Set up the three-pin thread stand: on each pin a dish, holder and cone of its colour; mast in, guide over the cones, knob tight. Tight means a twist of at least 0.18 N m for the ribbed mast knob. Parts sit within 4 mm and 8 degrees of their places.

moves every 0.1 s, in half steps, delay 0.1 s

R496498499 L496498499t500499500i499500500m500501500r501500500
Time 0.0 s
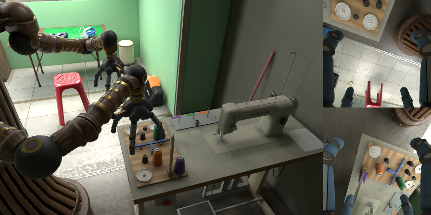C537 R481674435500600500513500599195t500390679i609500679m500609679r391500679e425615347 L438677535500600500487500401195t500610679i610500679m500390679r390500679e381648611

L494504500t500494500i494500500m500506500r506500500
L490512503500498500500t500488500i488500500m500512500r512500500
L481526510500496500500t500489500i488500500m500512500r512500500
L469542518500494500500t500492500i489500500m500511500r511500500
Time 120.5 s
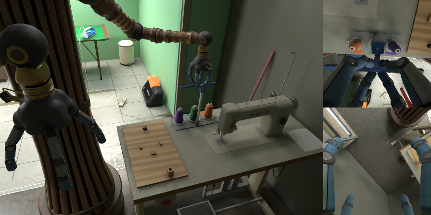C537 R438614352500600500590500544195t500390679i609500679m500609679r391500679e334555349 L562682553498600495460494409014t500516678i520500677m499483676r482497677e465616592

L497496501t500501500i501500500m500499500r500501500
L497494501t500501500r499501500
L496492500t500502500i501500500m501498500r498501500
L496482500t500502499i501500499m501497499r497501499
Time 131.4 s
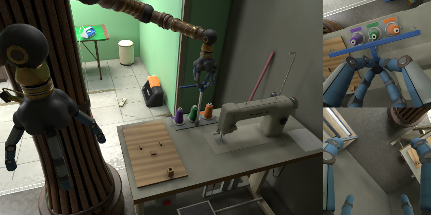C537 R438614352500600500590500544195t500390679i609500679m500609679r391500679e334555349 L566675542501600499580500560021t500520678i520500679m500480679r479500679e479591601

L497498501502596501500e506502496
L497498503502596501500e506502496
L497498503500596500500e506500496
L497498503500580500500e503500497
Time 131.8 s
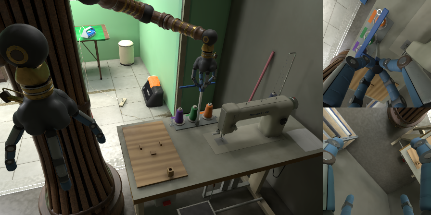C537 R438614352500600500590500544195t500390679i609500679m500609679r391500679e334555349 L566675542500600500599500484021t500520678i520501679m500480678r480499679e480592600

L497498501501544498500
hold
hold
L497498501500498500500t500489494i482500490m500517491r517500491e500512494
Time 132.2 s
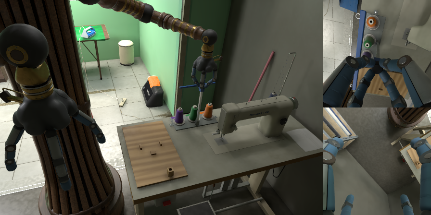C537 R438614352500600500590500544195t500390679i609500679m500609679r391500679e334555349 L566675542501600500596499473021t500520678i520501679m501480678r480499679e480591601

Lt500495498i492500497m500507497r507500497e498524488
L496498500500492500500t500501500i501500500m500499500r499500500e496528488
L496498500500480500500t500501500e495530485
L497498501500448500500t500502499i501500499m500499499r499500499
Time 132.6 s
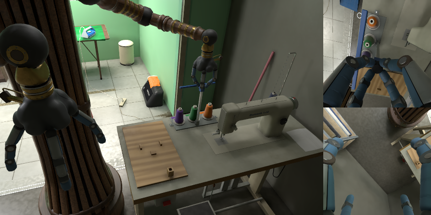C537 R438614352500600500590500544195t500390679i609500679m500609679r391500679e334555349 L566675542500600500599500485025t500523679i522501679m501478679r478499679e478597599

L498498499500416500500t500502499i502500499m500498499r498500499
L497498501500402500500t500504500i505499500m500495500r496501500e491548473
L497498501500398500500t500504500i506499500m499495500r495501500
L496498499500396500500i504499500
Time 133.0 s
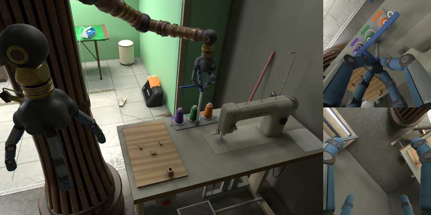C537 R438614352500600500590500544195t500390679i609500679m500609679r391500679e334555349 L566675542500600499588500547032t500526679i526500679m501474678r474500679e475607594

L496496499500396500500t500501500r498500500e492548465
L496498499500402500500
L497500501500412500500e499526476
L497498501500412500500
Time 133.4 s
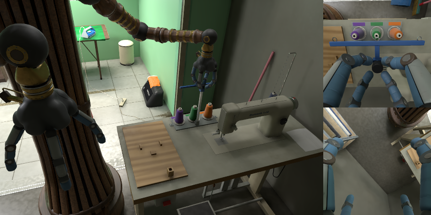C537 R438614352500600500590500544195t500390679i609500679m500609679r391500679e334555349 L566675542501600499533501594035t500527678i528500679m500473678r473500678e472615588

L497498501500404500500
L496498500500398500500
L497498501500396500500e498546452
L498498499500396500500
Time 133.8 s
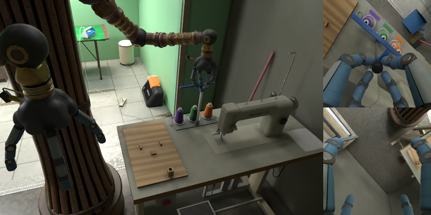C537 R438614352500600500590500544195t500390679i609500679m500609679r391500679e334555349 L566674542501600499459501591035t500527678i528500679m500473678r473500678e470624580

L498500499500396500500
L497498501502396501500e501536449
L496498500500396500500
L496498500500396500500
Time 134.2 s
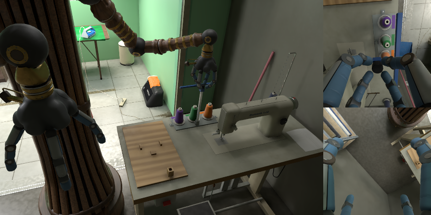C537 R438614352500600500590500544195t500390679i609500679m500609679r391500679e334555349 L566674542501600500403501525035t500527678i528500679m500473678r473500678e469633569

L497498501500396500500e505528450
L497498501500396500500
L497498501500396500500
L497498501502398501500
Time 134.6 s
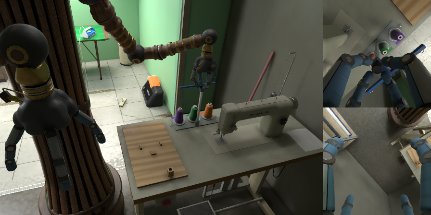C537 R438614352500600500590500544195t500390679i609500679m500609679r391500679e334555349 L566674542501600500410500457035t500527678i528500679m500473678r473500678e469639559

L496500500500400500500e505508476
L497498501500404500500e503502493
L497496503500406500500e504498501
L497498501500406500500e504498501
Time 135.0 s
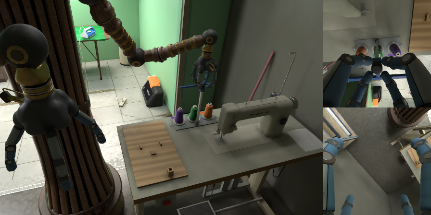C537 R438614352500600500590500544195t500390679i609500679m500609679r391500679e334555349 L566674542500600500462500407035t500527678i528500679m500473678r473500678e469640556

L497498501500404500500e504498501
L497498501500404500500e504498501
L497498501500406500500e502498501
L496498500500406500500e503498499
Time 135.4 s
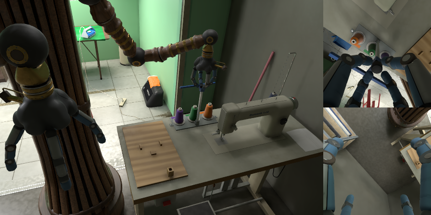C537 R438614352500600500590500544195t500390679i609500679m500609679r391500679e334555349 L566675542500600500533500406035t500527678i528500679m500473678r473500678e469639557

L496498500500430500500
L497498501501468498500e502500501
hold
hold
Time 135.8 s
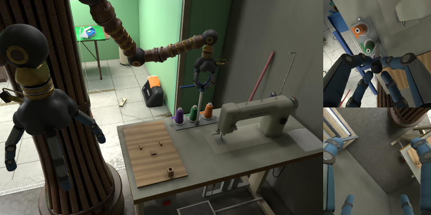C537 R438614352500600500590500544195t500390679i609500679m500609679r391500679e334555349 L566675542500600500562500421035t500527678i528500679m500473678r473500678e469640557

hold
L496496500500502500500t500496500i496500500m500504500r504500500
L496496500500504500500e504492512
L497498501498506499500t500496500i495500500r504500500
L497498503498512499500t500496500i495500500m500504500r505500500
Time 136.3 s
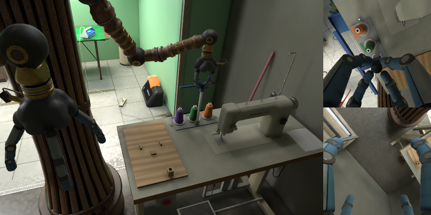C537 R438614352500600500590500544195t500390679i609500679m500609679r391500679e334555349 L566674542500600500560500420028t500524678i525500679m500476678r476500679e469639559

L497500501500526500500t500496500i495500500m500504500
L497500501500544500500t500496500i495500500m500504500r505500500
L497500501500570500500t500498499i495500498m501504498r504500498
L497500501500592500500t500493495i488501493m501512493r512500493
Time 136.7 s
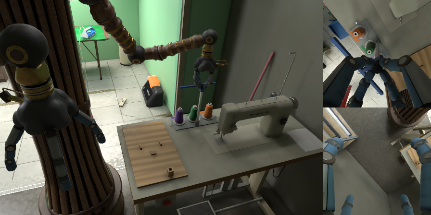C537 R438614352500600500590500544195t500390679i609500679m500609679r391500679e334555349 L566674542500600500537500407023t500521679i521499680m499478679r478500680e469636563

L497500503500602500500t500488492i481501488m501519489r519500488
L497498503500602500500t500487492i480501488m501519489r520499488
L497496501500602500500i481501489m501518490r519499489e507468542
L496496500500604500500t500488494
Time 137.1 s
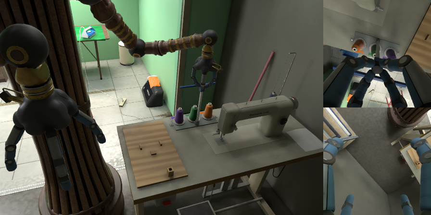C537 R438614352500600500590500544195t500390679i609500679m500609679r391500679e334555349 L566675542500600501463501407021t500520678i520500678m500479678r479500678e470630573

L496496500500604500500
L497496503497604501500
L497498501497604501500
L497498503500602500500
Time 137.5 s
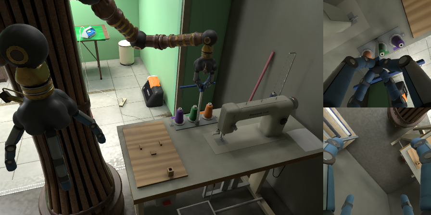C537 R438614352500600500590500544195t500390679i609500679m500609679r391500679e334555349 L566675542500600500408501462021t500520678i520500678m500480678r479500678e471620584

L497496503500602500500
L497496501500604500500
L497498501500604500500
L497498501500604500500e518456524
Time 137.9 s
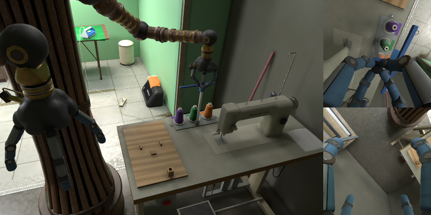C537 R438614352500600500590500544195t500390679i609500679m500609679r391500679e334555349 L566675542501600501412501547021t500520678i520500678m500480678r479500678e474609592

L497496501500604500500
L496496500500602500500
L497498501500600500500
L497498501500600500500
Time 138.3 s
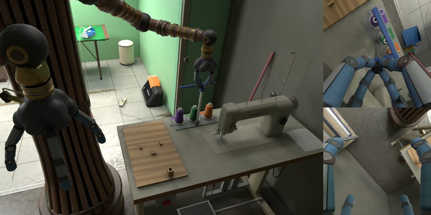C537 R438614352500600500590500544195t500390679i609500679m500609679r391500679e334555349 L566675542501600500461500592021t500520678i520500678m500480678r479500678e477599598

L497498501500598500500
L497498501500596500500e516466508
L497496503500594500500e512482503
L495498502500594500500e506494500
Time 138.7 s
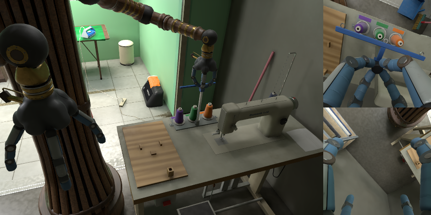C537 R438614352500600500590500544195t500390679i609500679m500609679r391500679e334555349 L566675542501600500533500594021t500520678i520500678m500480678r479500678e480592600

L496498500500594500500e505500498
L497496501500594500500e504502495
L497498501501594498500e504502495
L497498503501594498500e505500498
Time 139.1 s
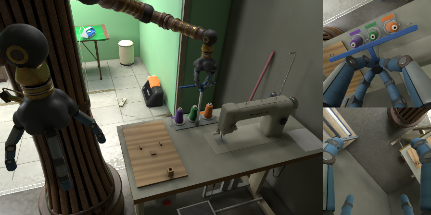C537 R438614352500600500590500544195t500390679i609500679m500609679r391500679e334555349 L566675542500600499591500541021t500520678i520500678m500480678r479500678e480592600

L497498503500584500500e505500498
L497498501500550500500
hold
hold
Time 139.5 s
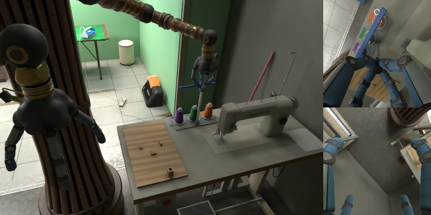C537 R438614352500600500590500544195t500390679i609500679m500609679r391500679e334555349 L566675542500600500600500502021t500520678i520500678m500480678r479500678e480591600

Li482501490m501516491r518498490
Lt500494497i491501496m500508496r509499496e499516491
L497498501500498500500t500501500i500499500m499500500r500501500e496526488
L496498500500492500500i501500500m500499500r499500500e496528488
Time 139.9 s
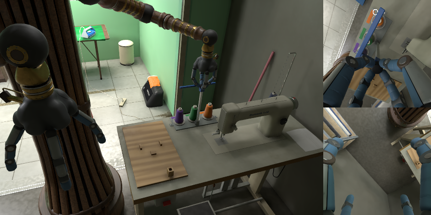C537 R438614352500600500590500544195t500390679i609500679m500609679r391500679e334555349 L566675542500600499600500503022t500521678i521500679m500479678r479500678e479594600

L496498500500480500500t500502500i501500500m500499500r498500500e494530487
L497498501500448500500i502500499m500498499r498500499
L497498501500416500500t500503499i503500499m500497499r497500499
L497498501500402500500t500503500m500497500e489548474
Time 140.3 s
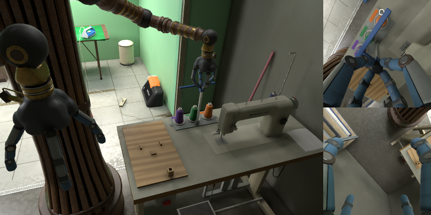C537 R438614352500600500590500544195t500390679i609500679m500609679r391500679e334555349 L566675542500600499592500540027t500524678i523500678m500477677r476500678e477601597

L496496500500398500500i503500500
L496498500500398500500t500502501i503500501m500498501r498500501
L497498501500400500500m500498501e492548465
L497498501502406501500
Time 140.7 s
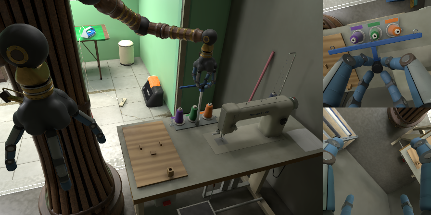C537 R438614352500600500590500544195t500390679i609500679m500609679r391500679e334555349 L566675542501600499547501588032t500526679i526500678m500474678r474500678e473612591

L496498500502412501500e501526477
L497498501500414500500r499500500
L497498501500406500500
L497498501500398500500
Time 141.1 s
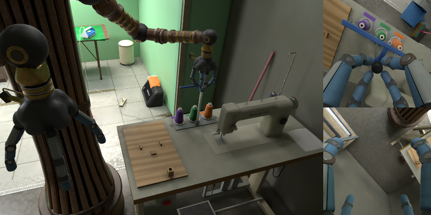C537 R438614352500600500590500544195t500390679i609500679m500609679r391500679e334555349 L566675542501600499480501598034t500527679i527500679m500473679r473500679e471619585

L496498499500396500500e496546451
L496498499500394500500
L498500499500394500500
L497498501500394500500e499538448
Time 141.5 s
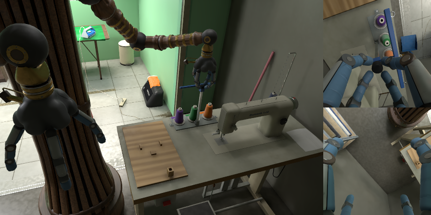C537 R438614352500600500590500544195t500390679i609500679m500609679r391500679e334555349 L566674542501600499415501553034t500527679i527500679m500473679r473500678e469629575

L497498501502394501500
L497498501502394501500
L497498501500394500500e502530447
L497498501500394500500
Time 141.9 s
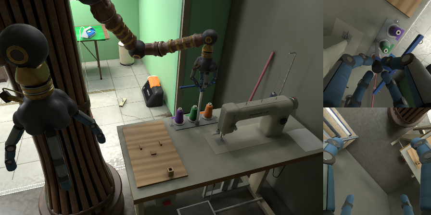C537 R438614352500600500590500544195t500390679i609500679m500609679r391500679e334555349 L566674542500600500403500476034t500527679i527500679m500473679r473500679e469636564

L496500500500400500500
L496498500503406499500
L496498500502408501500e504510478
L497498501500408500500e505502493
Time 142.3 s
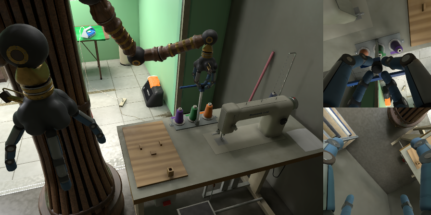C537 R438614352500600500590500544195t500390679i609500679m500609679r391500679e334555349 L566675542500600500446500416034t500527679i527500679m500473679r473500679e469640556

L497498503500408500500e502498501
L497498503501408498500e502498501
L497498501501408498500e502498501
L498498499500406500500e504498500
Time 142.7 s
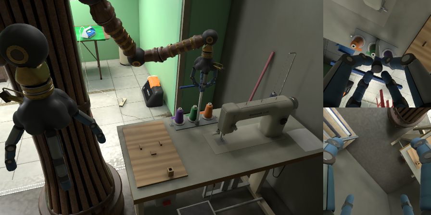C537 R438614352500600500590500544195t500390679i609500679m500609679r391500679e334555349 L566675542500600500513500401034t500527679i527500679m500473679r473500679e469640556

L497498501498412499500e504498500
L497498501498444499500
L496496500500478500500
L496498500
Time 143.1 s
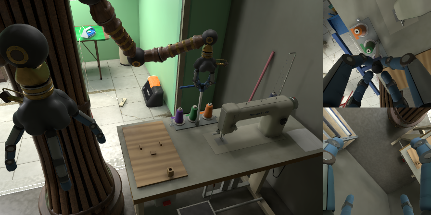C537 R438614352500600500590500544195t500390679i609500679m500609679r391500679e334555349 L566675542500600500561500421034t500527679i527500679m500473679r473500679e469640556

hold
hold
hold
L497496501500502500500t500495500i495500500m500504500r504500500e504494510
L497496501500504500500e504492517
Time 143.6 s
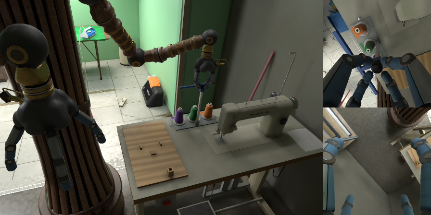C537 R438614352500600500590500544195t500390679i609500679m500609679r391500679e334555349 L566675542500600500561500421034t500527679i527500679m500473679r473500679e469640557

L497498501500506500500t500495500i495500500m500505500r504500500e502494512
L497498501500512500500t500495500i494500500m500505500r505500500
L497500501500526500500t500495500i494500500m500505500
L497500501498544499500t500500499i499500500m500500499r505500500
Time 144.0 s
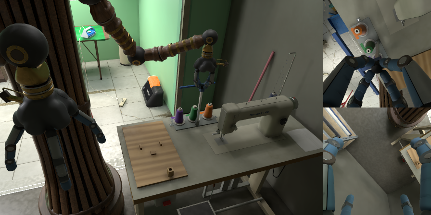C537 R438614352500600500590500544195t500390679i609500679m500609679r391500679e334555349 L566675542500600500555500416024t500521680i521500680m500478679r478500679e469638559

L496500500498568499500t500495496i492500495m501508495r507500496
L496500500500592500500t500489494i484501491m501516492r514500492
L497500503500602500500t500485492i478501487m501521489r520499488
L497498503500604500500
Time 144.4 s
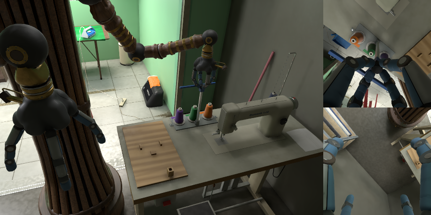C537 R438614352500600500590500544195t500390679i609500679m500609679r391500679e334555349 L566675541500600501501501400021t500520678i520500679m499479678r479500679e469633568

L497498503500604500500
L497498503498602499500e507466542
L497498501498602499500
L497498501500604500500
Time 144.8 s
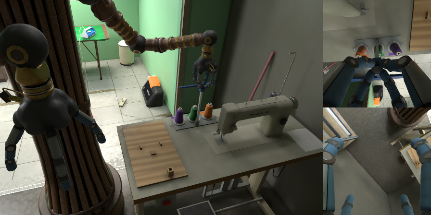C537 R438614352500600500590500544195t500390679i609500679m500609679r391500679e334555349 L566675542501600500430501429021t500520678i520500679m499479678r479500678e470626578

L497498501500604500500
L497498501499602502500
L497498501499602502500
L497498501500604500500
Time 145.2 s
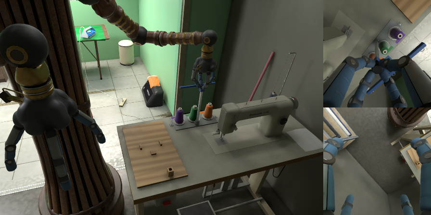C537 R438614352500600500590500544195t500390679i609500679m500609679r391500679e334555349 L566675542500600501400500509021t500520678i520500679m499479678r479500678e473615588

L497498501500604500500
L496498500500602500500e516458526
L497498503500602500500
L497498503500604500500
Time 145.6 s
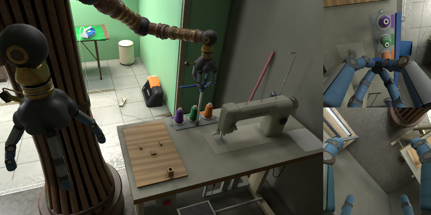C537 R438614352500600500590500544195t500390679i609500679m500609679r391500679e334555349 L566675542501600500429500570021t500520678i520500679m499480678r479500678e475605595

L497498501500604500500
L497498501500602500500
L497498501500600500500
L497498501500600500500e518464509
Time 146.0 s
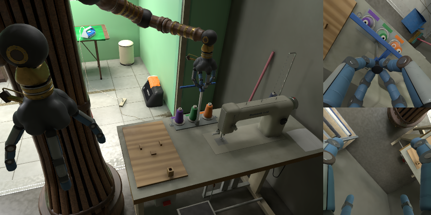C537 R438614352500600500590500544195t500390679i609500679m500609679r391500679e334555349 L566675542501600500499500600021t500520678i520500679m499480678r479500678e479594600

L497498501500598500500e512480503
L496498500500594500500i480502489m502519490e507494498
L497498501500594500500e506500496
L497498503501594498500e503502497
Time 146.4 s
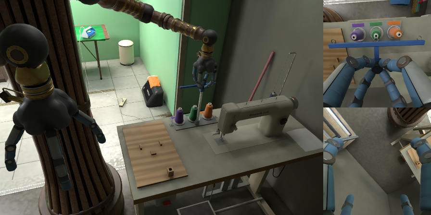C537 R438614352500600500590500544195t500390679i609500679m500609679r391500679e334555349 L566675541500600499566501575021t500520678i520500679m500480678r479500678e480591600

L497498503501594498500e503502497
L497498501501594498500e506502496
L497498501500578500500e506502496
L497498501500542500500
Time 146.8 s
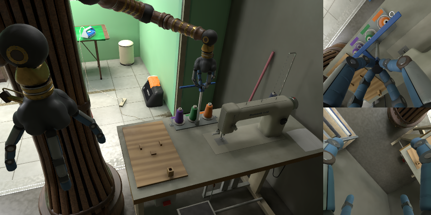C537 R438614352500600500590500544195t500390679i609500679m500609679r391500679e334555349 L566675542500600499599500515021t500520678i520500679m500480678r480500678e480592600

hold
Lt500487494i481501490m502518491r518500490
L496498500501500498500t500490495i486501492m501513493r513500492
hold
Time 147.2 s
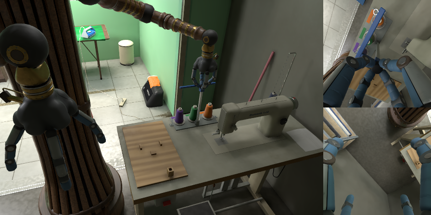C537 R438614352500600500590500544195t500390679i609500679m500609679r391500679e334555349 L566675542500600499600500504021t500520679i520501679m500480678r480500678e480591600

Li485501492r513500493
hold
Lt500494497i491500495m501508496r508500496
L497498501500498500500t500499499i498500499m500501499r502500499e499516491
L497498501500496500500t500501500i501500500m500499500r499500500e494528487
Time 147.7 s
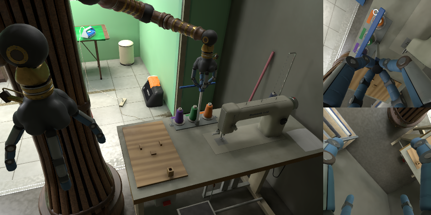C537 R438614352500600500590500544195t500390679i609500679m500609679r391500679e334555349 L566675542500600500600500503022t500520679i521500679m500479678r479500678e480593600

L497498503500490500500t500501500i501500500m500499500r499500500e494530487
L497498501500472500500t500502500i502500500m500498500r498500500e493532484
L496498500500438500500t500503500i502500500m500498500r498500500
L497498501500410500500t500505500i505500500m500495500r495500500
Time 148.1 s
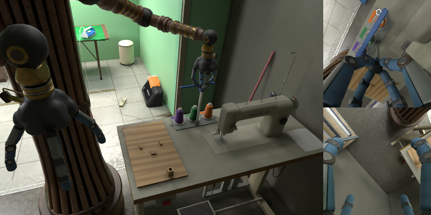C537 R438614352500600500590500544195t500390679i609500679m500609679r391500679e334555349 L566675542500600500598500520026t500523679i523501679m500477679r477500678e477600597

L496498500500400500500m500496500
L497498501500398500500r498500500e490552470
L497498501500396500500
L496498500500396500500
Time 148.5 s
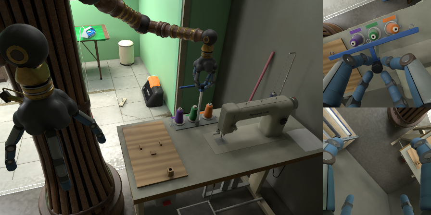C537 R438614352500600500590500544195t500390679i609500679m500609679r391500679e334555349 L566675542500600499557500582035t500527679i527501679m500473679r473500678e474610592

L497496501500406500500
L497498501500414500500r499500500e499526476
L497498501500412500500
L496498499500404500500
